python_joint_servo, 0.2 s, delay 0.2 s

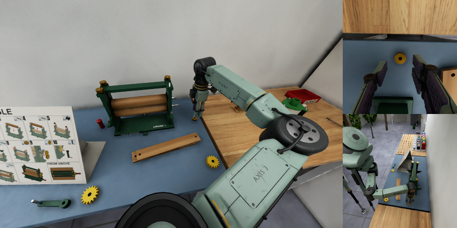R joints 74 101 -82 92 -79 97 109, 704 -242 73, 0 0 -100, -100 -1 0, 46. Torso joints 599. Base. Camera 237 -15 514, 72 -13 -68, -18 -98 0
arm.servo_j([1.291, 1.756, -1.439, 1.613, -1.382, 1.692, 1.903])
arm.gripper.move(0.046)
torso.move(0.599)
base.move(0.000, 0.000, 0.000)

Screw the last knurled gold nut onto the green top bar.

arm.servo_j([1.300, 1.699, -1.502, 1.652, -1.439, 1.628, 1.912])
